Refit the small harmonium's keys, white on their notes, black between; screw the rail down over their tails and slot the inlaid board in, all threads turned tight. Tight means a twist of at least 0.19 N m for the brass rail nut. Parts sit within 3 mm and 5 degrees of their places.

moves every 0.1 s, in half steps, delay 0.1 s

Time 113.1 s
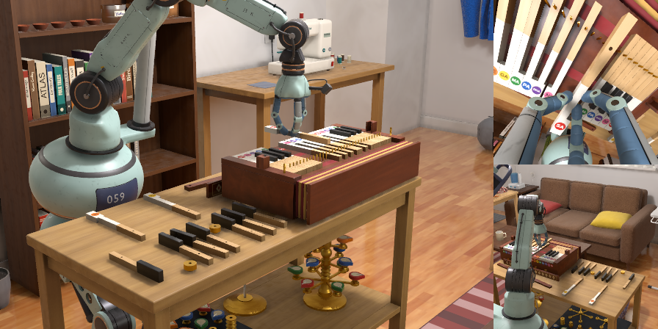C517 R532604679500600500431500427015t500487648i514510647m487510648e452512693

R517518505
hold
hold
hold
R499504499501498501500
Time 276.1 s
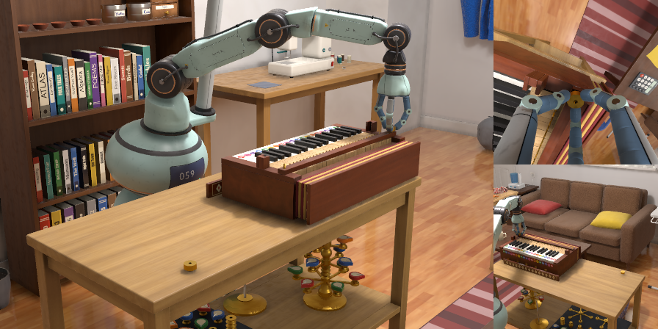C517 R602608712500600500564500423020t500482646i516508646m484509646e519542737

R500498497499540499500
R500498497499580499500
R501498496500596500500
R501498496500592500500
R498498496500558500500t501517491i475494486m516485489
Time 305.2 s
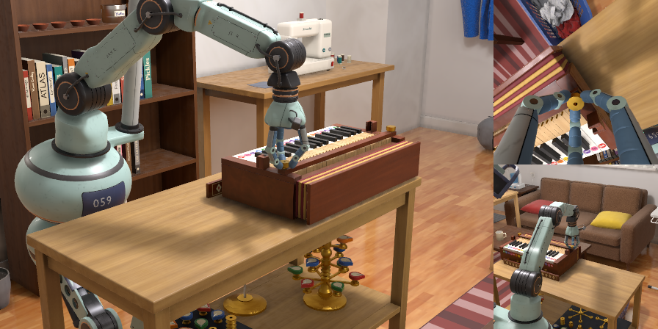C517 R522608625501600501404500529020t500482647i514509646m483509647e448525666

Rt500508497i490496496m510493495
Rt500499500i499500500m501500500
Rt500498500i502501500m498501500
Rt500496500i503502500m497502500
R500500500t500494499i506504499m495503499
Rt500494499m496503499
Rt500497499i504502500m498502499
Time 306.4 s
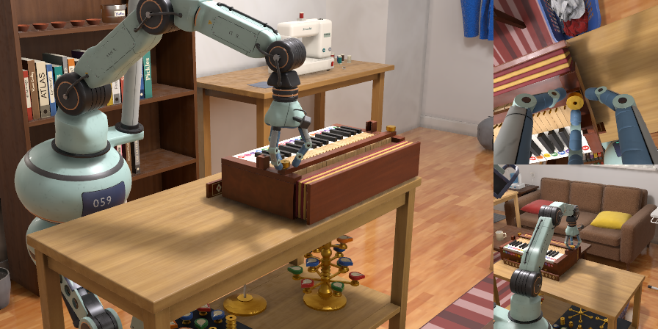C517 R522608625500600501402500482035t500475646i522513646m478513646e448525666

R500500500500380500500
R500500500501380499500
R500500500501382499500
R500500500500380500500
R500500500500380500500
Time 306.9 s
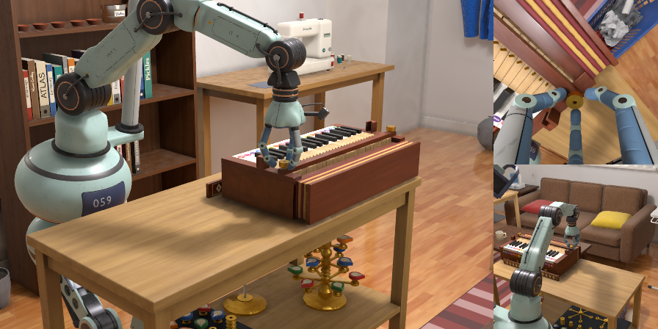C517 R522608625500600500462501407035t500475646i522513646m478513646e448525666

R500500500501378499500
R500500500501380499500
R500500500500382500500
R500500500500382500500
R500500500500380500500
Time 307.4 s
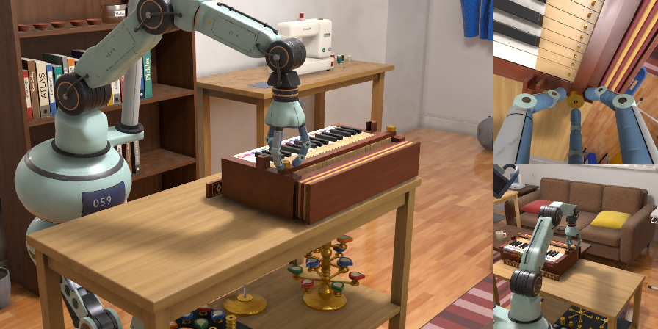C517 R522608626500600500568500427035t500475646i522513646m478513646e448525667

R500500500500380500500
R500500500500382500500
R500500500501382499500
R500500500501380499500
R500500500500380500500
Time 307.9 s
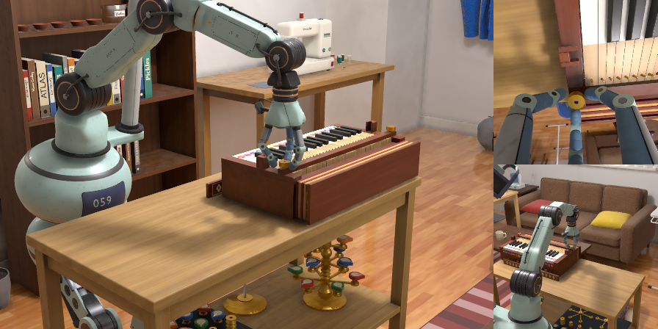C517 R522608625501600501592499540035t500475646i522513646m478513646e448525666

R500500500500380500500
R500500500500380500500
R500500500500380500500
R500500500500382500500
R500500500500382500500
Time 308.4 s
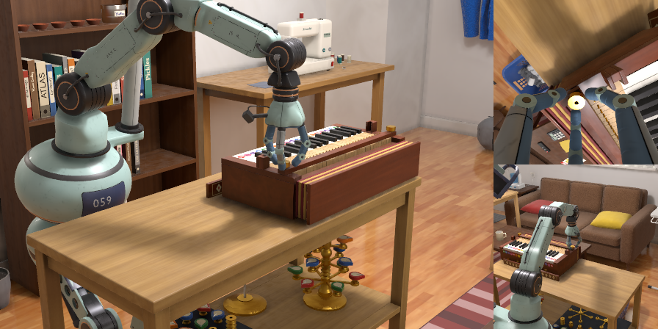C517 R522608626500600500515500599035t500475646i522513646m478513646e448525666

R500500500501380499500
R500500500501380499500
R500500500500408500500
R500500500500454500500
hold
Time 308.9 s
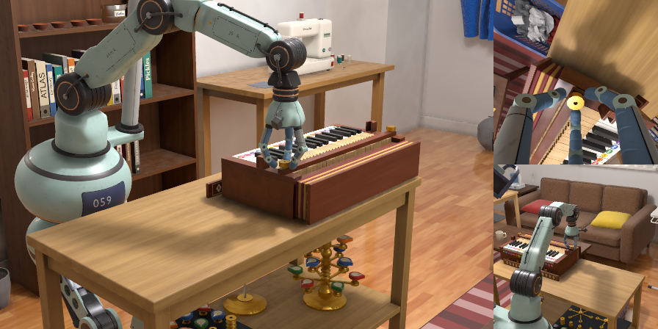C517 R522608626500600501427499568035t500475646i522513646m478513646e448525666

hold
hold
Rt500504500i497498500m504498500
hold
Rt500504500i497498500m504498500
Rt500504500i497498500m504498500
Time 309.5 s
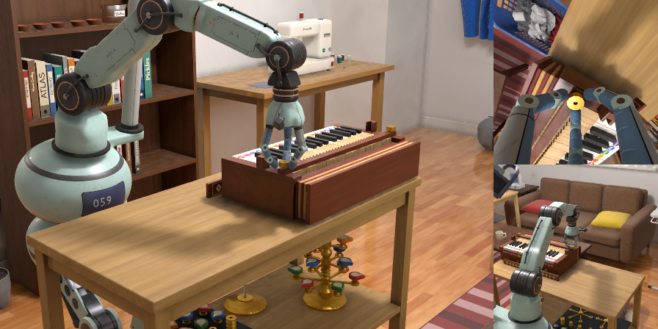C517 R522608625500600501426500567028t500479646i519511646m481511647e448525666

Rt500504500i497498500m504497500
Rt500504501i496498501m500500499
Rt500499500i496498500m499500499
Rt500503498i496498498m507496497
Rt500509495i490494494m514492494
Rt500511495i488493493m516491493
R500500500500526500500
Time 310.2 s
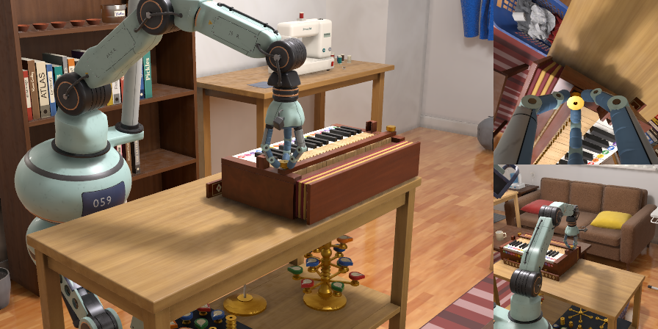C517 R522608626500600501426500567022t500482646i516509646m483510646e448525666

R500500500500574500500
R501500499499608501500m513491494
R501500499499620501500t500511495i487493493m513490493
R500500500499618501500t500512494i485492491m515488491
R499500499500620500500t500513494i483491490m517487490
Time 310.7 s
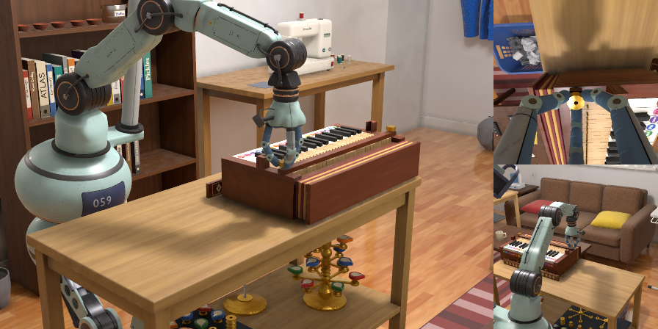C517 R522608626500600501486499599021t500482646i516509646m484511646e448525666

R500500497500622500500t500514493i482491489
R500498497499620501500
R501498499499618501500m517487490
R501500499499620501500
R500500497500620500500
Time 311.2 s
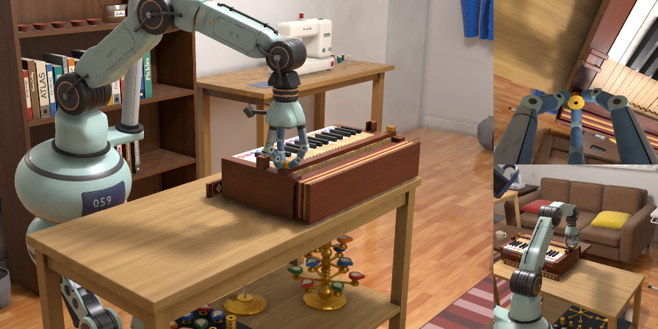C517 R522608626500600500583500555020t500483646i516509646m485510646e448525667

R500498497500620500500
R500498497499620501500
R500500497499618501500
R499498499500620500500m515487490
R499498499500620500500
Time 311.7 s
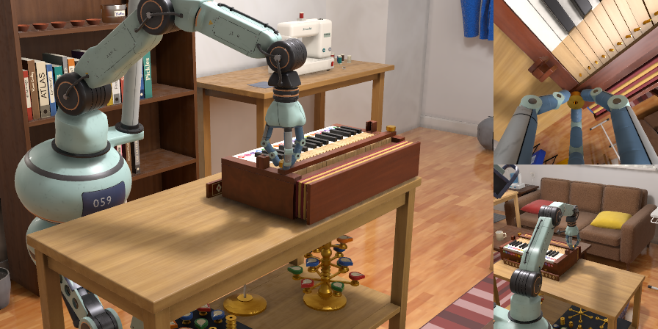C517 R522608626500600500586500450020t500482646i516508646m485510646e448525667

R500500497500618500500
R499498499499620501500
R499498499499620501500
R499498499500620500500
R499498499500620500500
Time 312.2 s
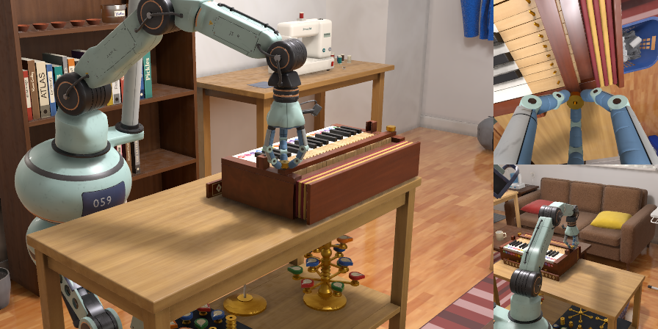C517 R522609626500600500492500400020t500482646i516508645m484509646e448525667

R499498499499620501500
R500498500499620501500
R500498500499620499500
R499498499499618499500
R500498500499620501500t500515493i483491491m516487491
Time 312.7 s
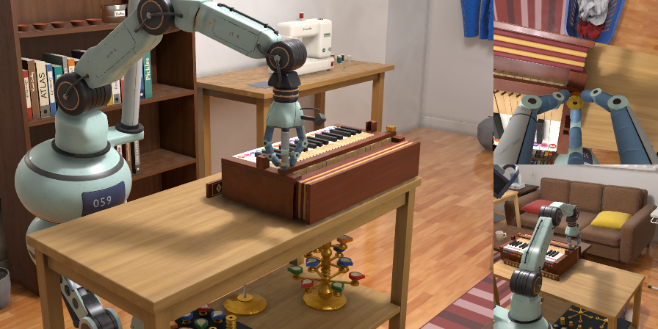C517 R522609626500600501407501464020t500482646i515508645m484509646e448525666

R500498500499592501500
R500498500500544500500
R500498500500512500500t500513494i487492492m514488491
Rt500510495i490493494m512490493
hold
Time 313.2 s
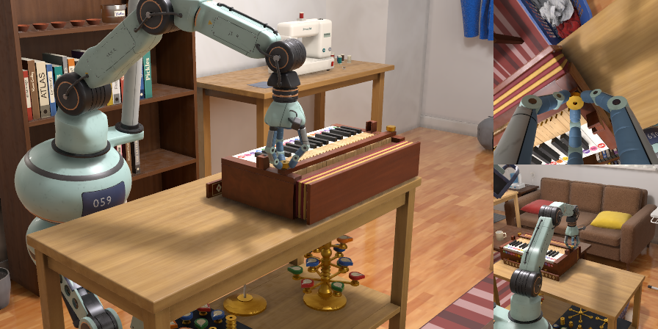C517 R522608626500600500404500528021t500482646i514509646m483509647e448525666

hold
Rt500508497i492494496m509493496
Rt500503499i497498499m503498499
Rt500499500i501501500m499501500
Rt500497500i503502500m497501500
Rt500495500i504502500m496502500
hold
Ri503501500
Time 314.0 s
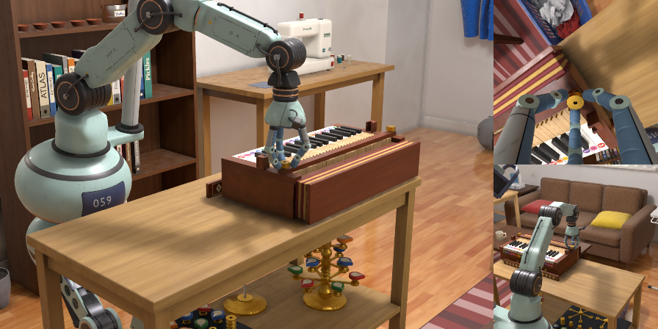C517 R522608626500600500404500528029t500477646i518511646m479511647e448525667

Rt500499500i503501500m499501500
R500502500500492500500t500499500
R500500500500450500500m500501499
R500500500500406500500
R500500500501386499500
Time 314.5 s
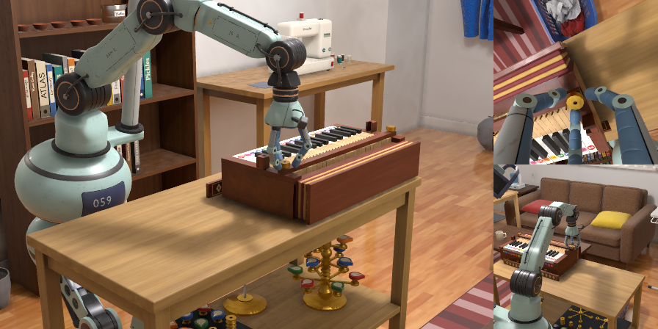C517 R522608626500600500400500503034t500475646i521512646m478512647e448525667

R500500500501380499500
R500500500500380500500
R500500500500380500500
R500500500500380500500
R499500499501380499500
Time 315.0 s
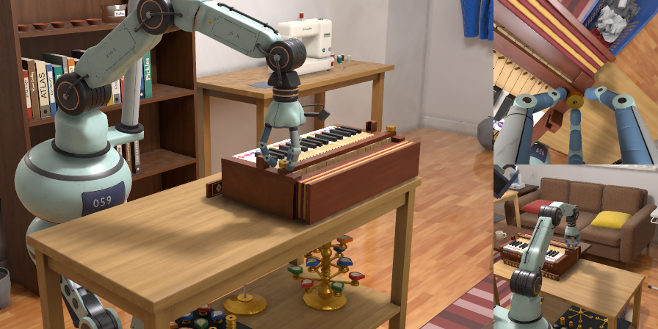C517 R522608626500600500454500411034t500475646i522512646m478512646e448525667

R500500500501382499500
R500500500500382500500
R500500500500382500500
R500500500500380500500
R500500500500380500500
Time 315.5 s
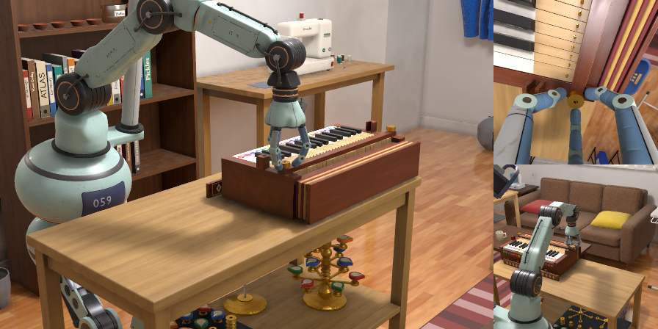C517 R522608625500600500568500427034t500475646i522512646m478512646e448525667

R500500500500380500500
R500500500500380500500
R500500500501380501500
R500500500501382501500
R500500500501380499500
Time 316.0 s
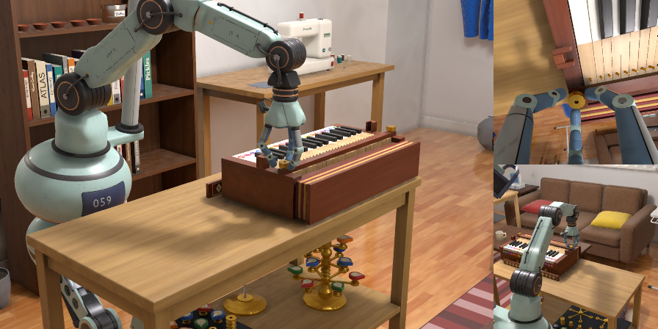C517 R522608626500600500598500519034t500475646i522512646m478512646e448525667

R500500500501380499500
R500500500500382500500
R500500500500380500500
R500500500501380499500
R500500500501380499500
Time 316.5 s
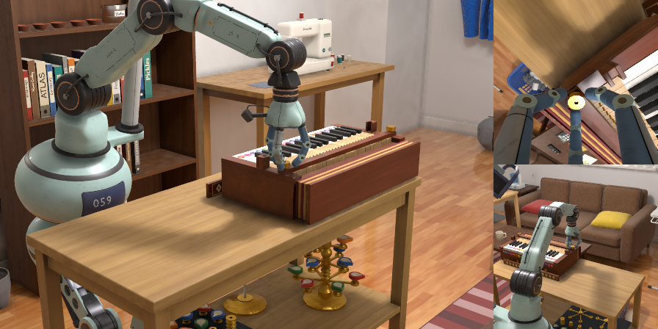C517 R522608626500600501526499597034t500475646i522512646m478512646e448525666

R500500500500380500500
R500500500499380499500
R500500500501388499500
R500500500500430500500
hold
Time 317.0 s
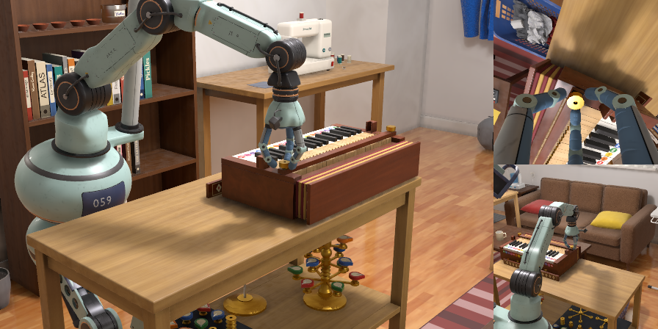C517 R522608625500600500427500568034t500475646i522512646m478512646e448525666

hold
hold
Rt500505500i496498500m504498500
hold
Rt500505500i496498500m504498500
Rt500505500i496498500m504498500
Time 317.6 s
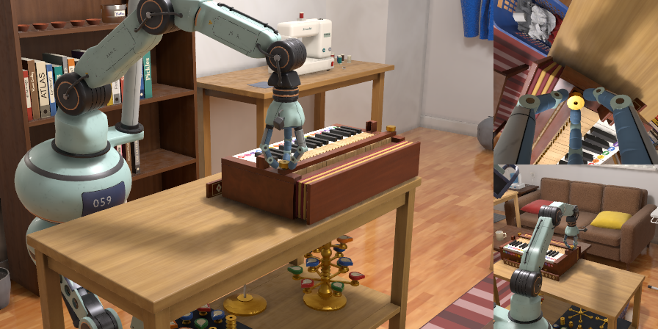C517 R522608625500600500426500567026t500480646i518511646m481511646e448525667

Rt500505500i496498500m504498500
Rt500499500i496497500m500501500
Rt500503498i496498498m504498498
Rt500510495i490494494m511493494
Rt500513495i487493493m514492493
Rt500511495
R500498500500526500500
R500498500500574500500m513492493
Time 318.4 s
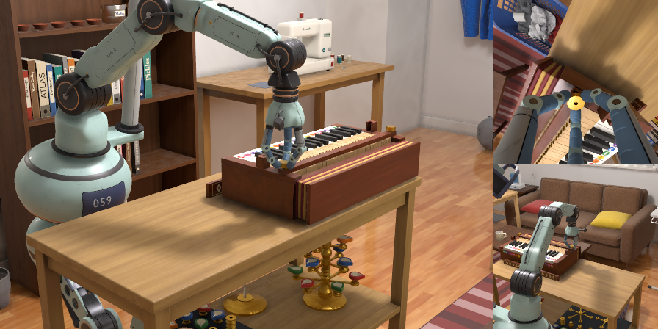C517 R522608625500600500426500567020t500483646i515509646m483510646e448525667

R500500500500608500500
R500500500500618500500i486493493m513490493
R500498500500620500500t500512495i484492492m515489492
R500498500499620501500t500513494i482491490m517488491
R501500499499620501500t500514493i481491489m517488490
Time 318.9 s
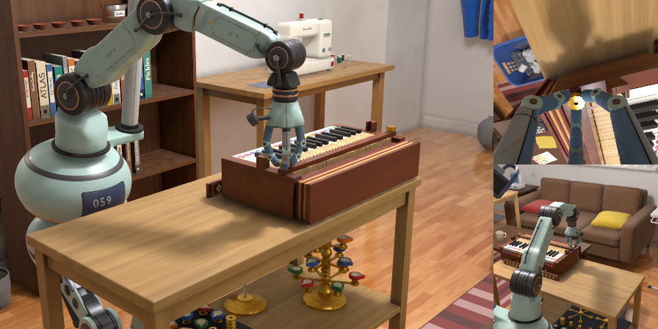C517 R521608626500600500520499598020t500483646i516508646m484510646e448525667

R501500499500620500500
R501498499500620500500i480492489m516487490
R501498499500620500500
R501500499499620501500
R501498499499620501500
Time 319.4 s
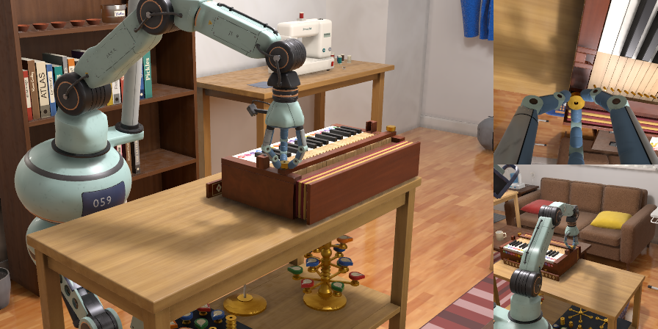C517 R521609626500600501593500536020t500483646i516508646m484510646e448525667

R501498496500620500500
R501498496499620499500
R500498497499620501500
R500498497499620501500i480494489
R500500497500620500500
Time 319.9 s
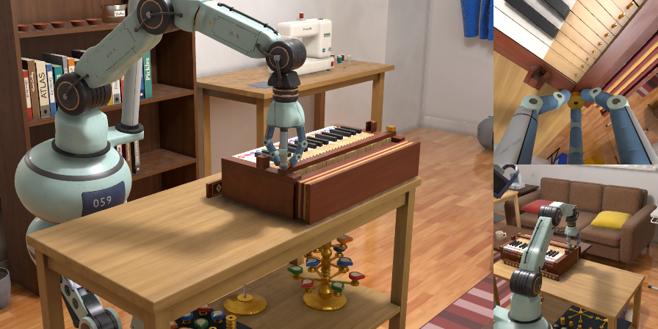C517 R522609626500600501573500431020t500483646i516508646m484510646e448525667

R498498496499618499500
R498498496499620501500
R498498496499620501500
R497498497500618500500
R497498497500620500500
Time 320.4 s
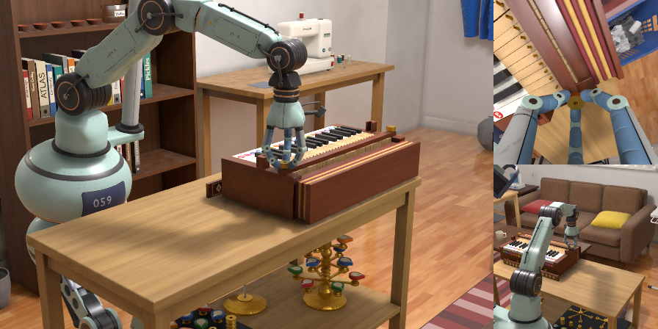C517 R522609626500600501470501405020t500482646i515508646m484509646e448525666

R497498497499622501500
R499498499499620501500
R499498499499620501500
R497498500499620501500
R497498500500592500500
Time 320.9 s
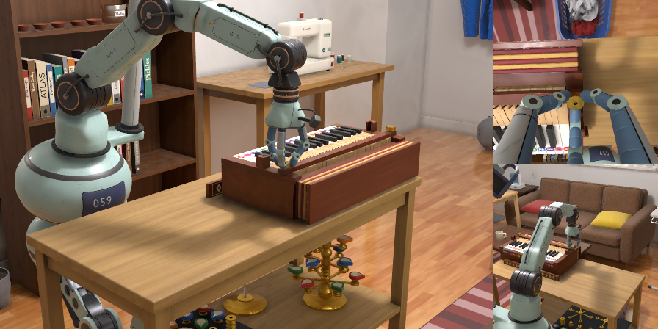C517 R522609625500600501401500486020t500482646i515508646m483509646e448525666

R499498499500546500500
R500498500
hold
hold
hold
hold
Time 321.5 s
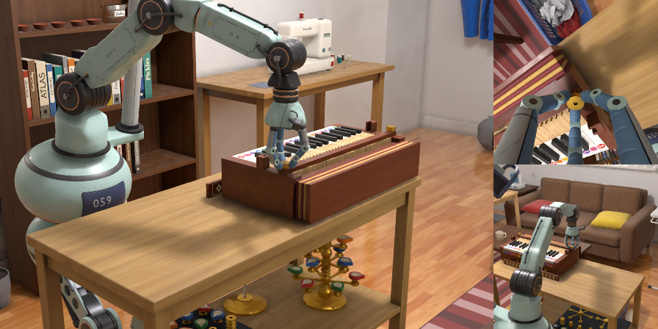C517 R522609625500600501404500528020t500483646i514509646m483509646e448525666

R499496501i482493490m518488489
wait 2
Rt500508497i491496496m509494495
Rt500499500i499500500m501500500
Rt500498500i502501500m498501500
Rt500496500i503502500m497502500
Rt500495500i505503500m496503500
Rt500495500i505503500
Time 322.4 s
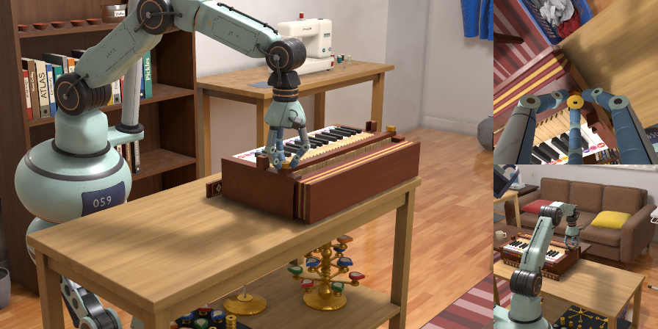C517 R522608626500600501404500528029t500478647i518511646m480511647e448525666

Rt500497500
hold
R500500500500474500500
R500500500500426500500
R500500500500392500500
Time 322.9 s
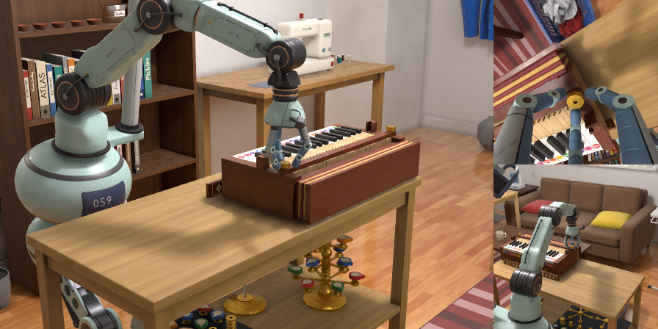C517 R522608626500600501401500513035t500475647i522513646m478512647e448525666

R500500500501380499500
R500500500501380499500
R500500500500382500500
R500500500500382500500
R500500500501380499500
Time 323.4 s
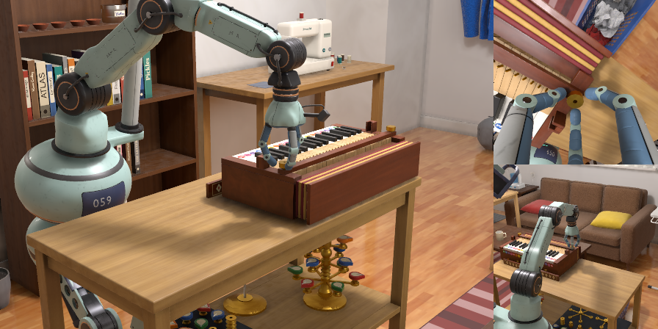C517 R522608626500600500454500411035t500475647i522513646m478512647e448525667

R500500500501380499500
R500500500500380500500
R500500500500382500500
R500500500501380499500
R500500500501382499500
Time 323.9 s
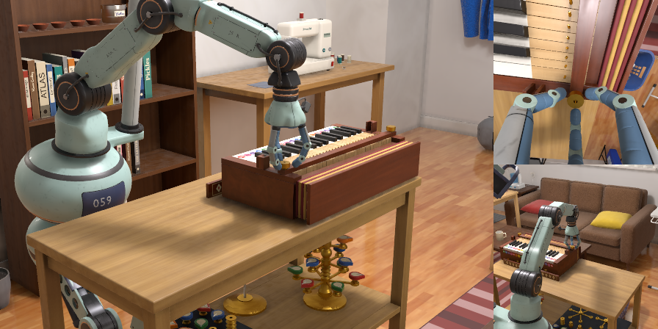C517 R522608626500600500551500414035t500475647i522513646m478512647e448525667

R500500500500382500500
R500500500500380500500
R500500500500380500500
R500500500500380500500
R500500500500380500500
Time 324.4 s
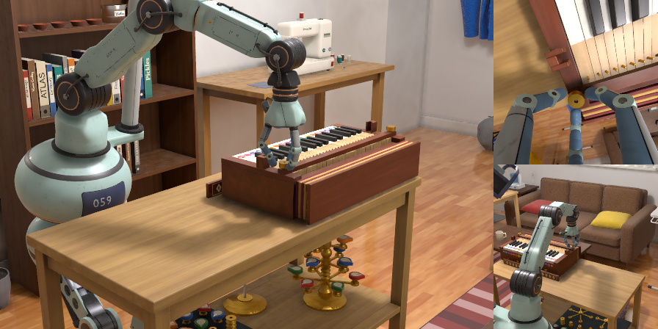C517 R522608626500600500600500508035t500475647i522513646m478512647e448525667

R500500500500380500500
R500500500500380500500
R500500500500382500500
R500500500501382499500
R500500500501380499500
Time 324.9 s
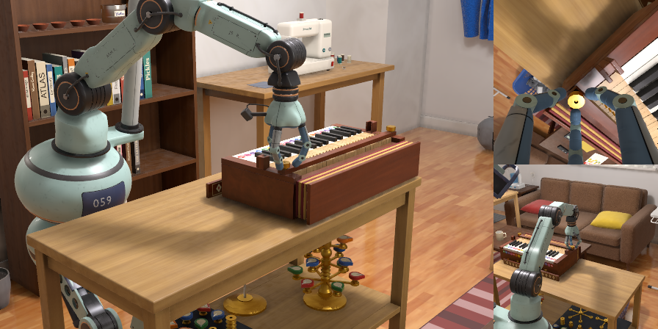C517 R522608626500600500537500593035t500475647i522513646m478512647e448525667

R500500500500380500500
R500500500500382500500
R500500500500382500500
R500500500500408500500
R500500500500456500500
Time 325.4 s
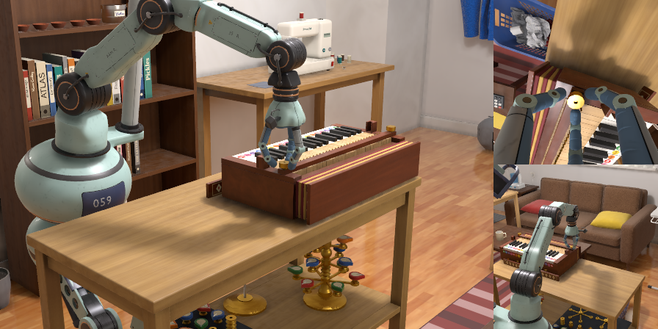C517 R522608626500600500434500575035t500475647i522513646m478512647e448525667

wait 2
R500500500500500500500
hold
Rt500505500i496498500m505498500
hold
Rt500505500i496498500m505497500
Rt500505500i496498500m505497500
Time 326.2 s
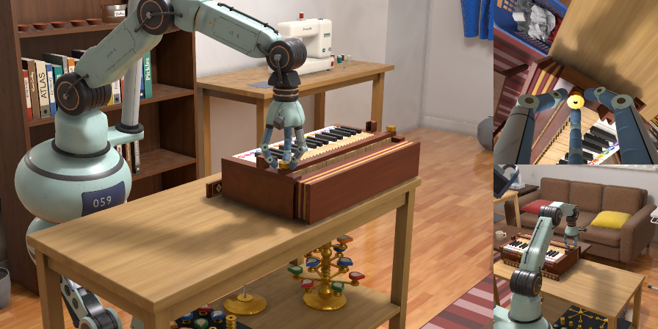C517 R522608626500600500426500567029t500478647i519511646m481511647e448525667

Rt500505500i496498500m501499499
Rt500500499i496498500m500500499
Rt500504498i497498498m506496497
Rt500510495i490493494m515491493
Rt500514494i486491492m519489491
Rm517490491
R500500500500524500500
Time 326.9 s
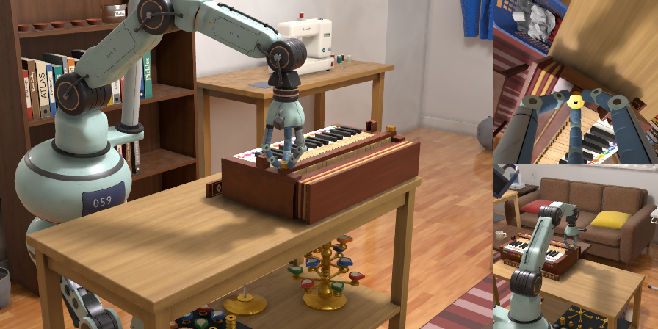C517 R522608626500600500426500567021t500482646i516509646m484509647e448525667

R500500500500566500500
R499500499500594500500
R499500499500604500500t500513494i484492491m516489491
R500500500499606501500t500515493i482491490m518488490
R500500500499606501500t500517492i480489488m520487488
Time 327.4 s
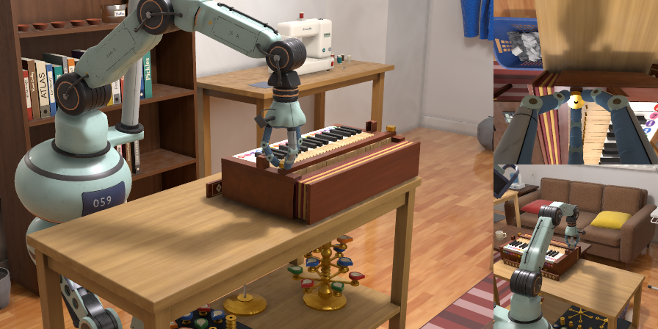C517 R522608626500600501478499598021t500482646i516509646m484510646e448525666

R500500500500604500500i479489487m521487487
R500500500500604500500
R500500500500604500500
R500500500500606500500
R500500500500606500500
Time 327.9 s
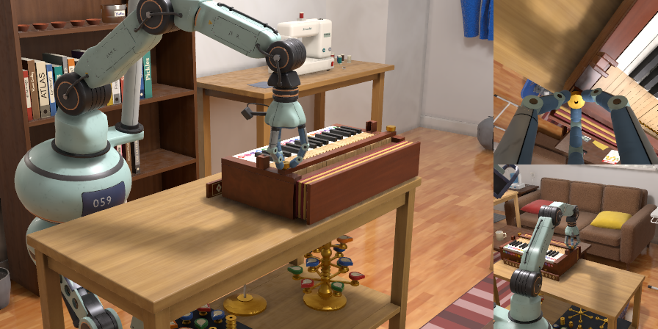C517 R522608626501600500569499572020t500483646i516509646m484509646e448525667

R500500500499606501500
R500500500500604503500
R500500500500606500500
R500500500500582500500
R500498500500540500500
